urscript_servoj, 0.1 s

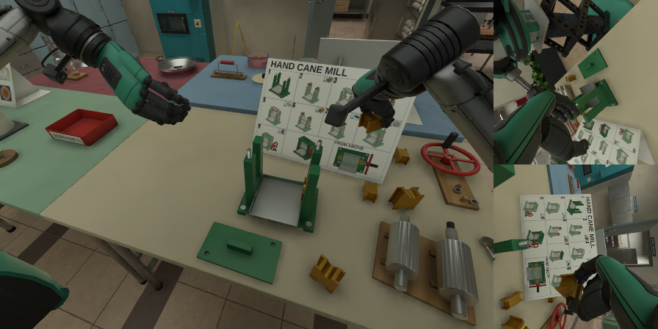R joints 66 21 -45 107 18 -100 3, 576 -94 1056, 33 -47 -82, 85 52 5, 24, tips 14 29 124, 21 67 125, 5 69 125, -13 62 122, -28 66 109. L joints 48 79 -20 103 124 -88 -141, 468 304 1089, 69 -42 -58, 70 59 40, 46, tips 14 -17 125, 21 -77 126, 3 -77 125, -12 -78 122, -28 -80 109. Torso joints 244. Base. Head 19 37. Camera 137 28 1300, 67 26 -69, 32 -95 -4
servoj([1.1512, 0.3679, -0.7877, 1.8750, 0.3163, -1.7416, 0.0589]) # right
rq_move(193) # right
set_thumb([0.014, 0.029, 0.124]) # right
set_index([0.021, 0.067, 0.125]) # right
set_middle([0.005, 0.069, 0.125]) # right
set_ring([-0.013, 0.062, 0.122]) # right
set_little([-0.028, 0.066, 0.109]) # right
servoj([0.8434, 1.3702, -0.3482, 1.8018, 2.1677, -1.5276, -2.4630]) # left
rq_move(134) # left
set_thumb([0.014, -0.017, 0.125]) # left
set_index([0.021, -0.077, 0.126]) # left
set_middle([0.003, -0.077, 0.125]) # left
set_ring([-0.012, -0.078, 0.122]) # left
set_little([-0.028, -0.080, 0.109]) # left
set_torso([0.244])
set_base([0.000, 0.000, 0.0000])
set_head([0.3270, 0.6484])

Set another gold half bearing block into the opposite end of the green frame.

servoj([1.1701, 0.3073, -0.8013, 1.8924, 0.3891, -1.7271, -0.0132]) # right
rq_move(232) # right
set_thumb([0.016, 0.054, 0.115]) # right
set_index([0.021, 0.053, 0.121]) # right
set_middle([0.005, 0.059, 0.122]) # right
set_ring([-0.013, 0.062, 0.121]) # right
servoj([0.8423, 1.3717, -0.3476, 1.8027, 2.1689, -1.5267, -2.4635]) # left
set_thumb([0.014, -0.016, 0.125]) # left
set_ring([-0.012, -0.079, 0.122]) # left
